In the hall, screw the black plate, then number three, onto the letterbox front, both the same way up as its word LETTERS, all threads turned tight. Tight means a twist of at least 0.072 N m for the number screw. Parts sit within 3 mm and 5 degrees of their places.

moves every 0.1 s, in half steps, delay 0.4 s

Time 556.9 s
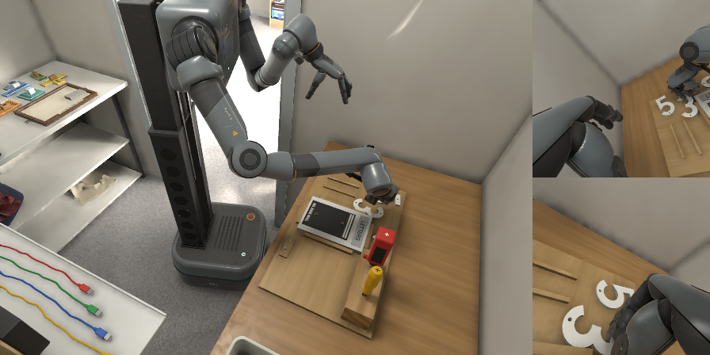C545 R591706421499600501575500566000t528541582i524550625m506544575r487540567e488640401 L548640477500600499401500512096t517513622i529394623m506393625r482393621e493655535

R500508498t498502499
R499526496i500499500
R499536496
R501534496
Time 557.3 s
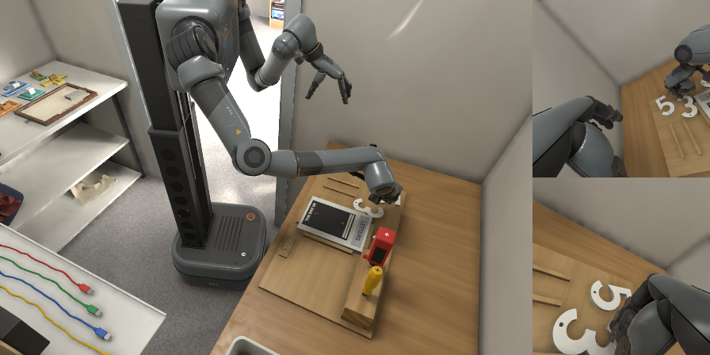C545 R591706422500600500576500565000t526542581i524548624m506544575r487540567e488640401 L548639476500600499401500512096t517513622i529394623m506393625r482393621e493655535

R503524496t499501500i500499500
R502514498
R504508499
R507504497
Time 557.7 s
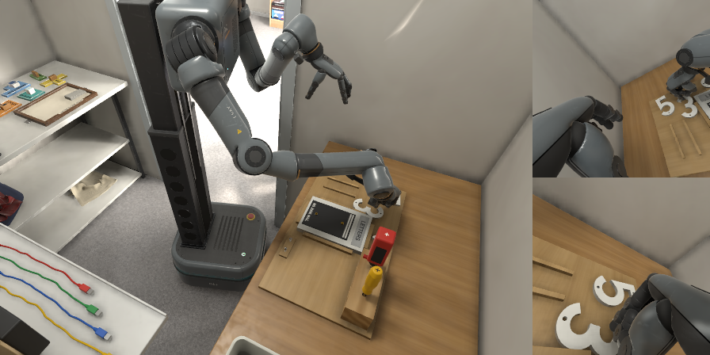C545 R591711421500600501576500565000t524543581i524548624m506544575r487540567e490640404 L548639476500600499401500512096t517513622i529394623m506393625r482393621e493655535

R513502494
R522500492
R524500488
R524500488
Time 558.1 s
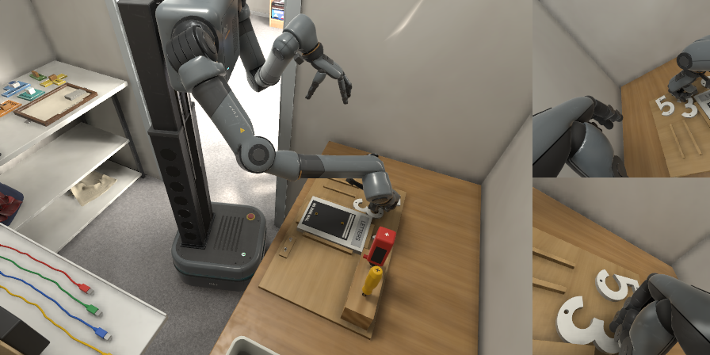C545 R592715420500600500576500565000t524544581i523547624m506544575r487540567e492640405 L548639477500600499401500512096t517513622i529394623m506393625r482393621e493655535

R524500488
R524498490
R526500488
R526500488
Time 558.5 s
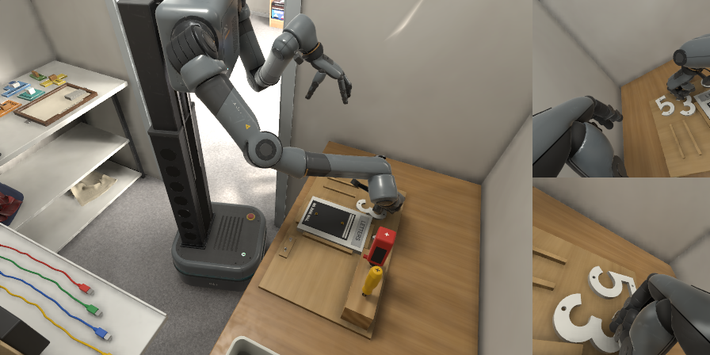C545 R597715418500600501576500565000t524544581i523547624m506544575r487540567e498637408 L548639477500600499401500512096t517513622i529394623m506393625r482393621e493655535

R517500495
hold
R500500498
hold
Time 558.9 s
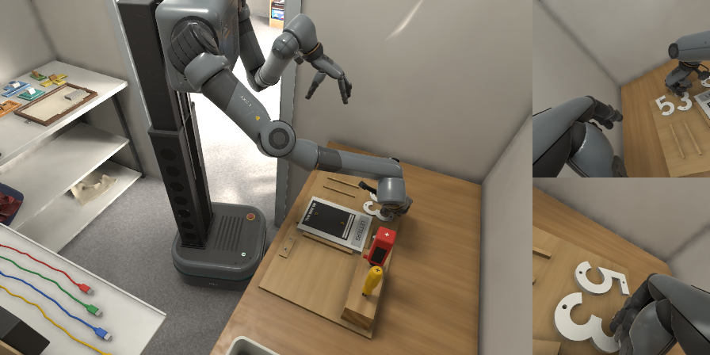C545 R602715415500600501576500565000t523544581i523547624m506544575r487540567e509629415 L547639476500600499401500512096t517513622i529394623m506393625r482393621e493655535

hold
hold
R500498500e490512490 L500502500
Re481524480 L500508500
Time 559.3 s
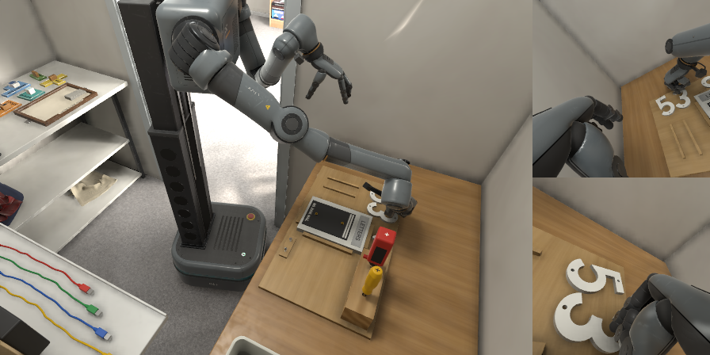C545 R604715415500600500576500565000t523544581i523547624m506544575r487540567e512626418 L548639477500600499401500512096t517513622i529394623m506393625r482393621e493655535

Re476534475 L500514500e500516500
Re474540473 L500522500e500522500
Re475544471 L500528500e500530500
Re477546472 L500534500e500534500
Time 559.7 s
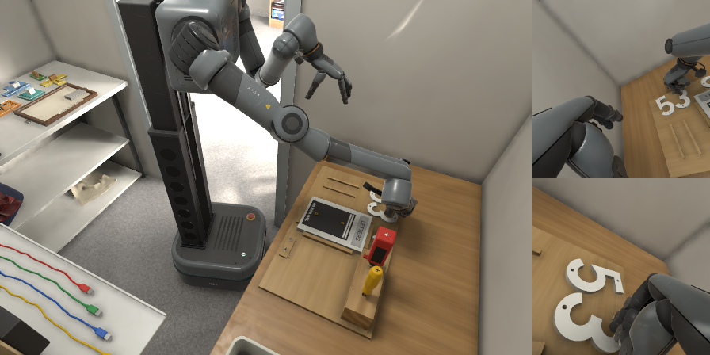C545 R604715415500600500576500565000t523544581i523547624m506544575r487540567e510628416 L548640477500600499401500512096t517513622i529394623m506393625r482393621e492656535

R500498500e478546474 L500536502e500538500
Re482544476 L500538500e500540500
Re485542479 L500538500e500540500
Re489536482 L498536500e500536500
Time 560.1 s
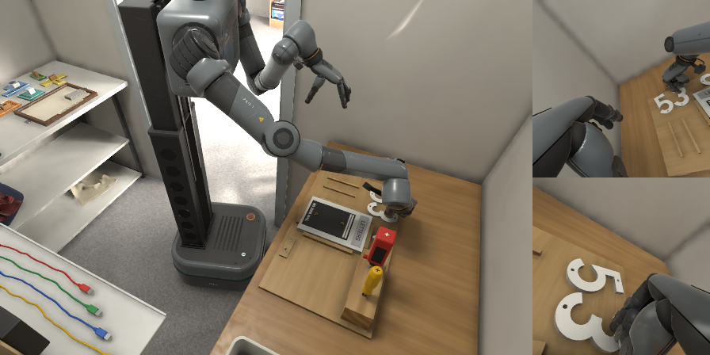C545 R604715415500600500576500565000t523544581i523547624m506544575r487540567e505638410 L548645476500600499401500512096t517513622i529394623m506393625r482393621e492662535

Re491532484 L500532500e500532500
R500500500e494526489 L500526500e500528500
R500502502e495520493 L500520500e500520500
Re499512496 L500512500e500512500
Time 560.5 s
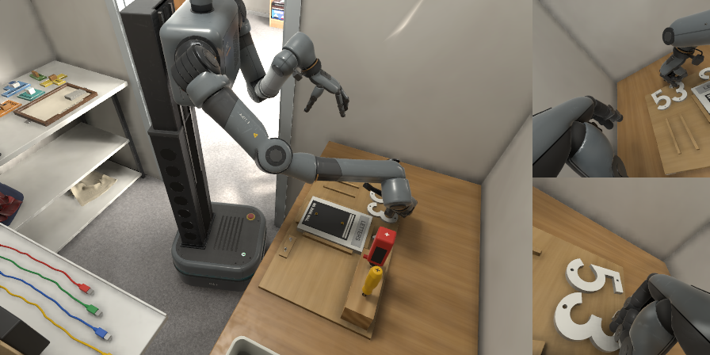C545 R604714415500600500576500565000t523544581i523547624m506544575r487540567e502647406 L548654476500600499401500512096t517513622i529394623m506393625r482393621e492670535

hold
hold
R502500498
R509500497
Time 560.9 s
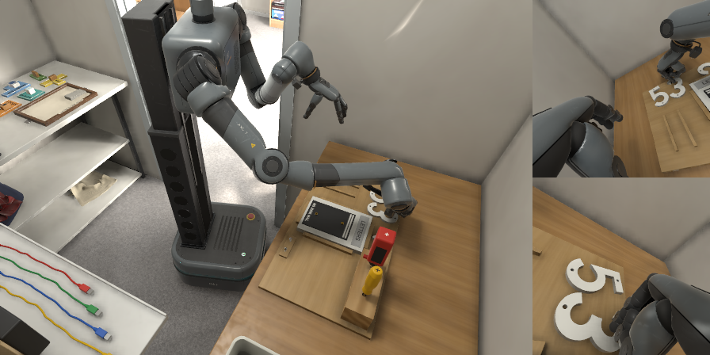C545 R604715415500600500576500565000t523544581i523547624m506544575r487540567e500651404 L548659476500600499401500512096t517513622i529394623m506393625r482393621e493675535

R513498496
R507492497
R498486500
R487478504500502500500
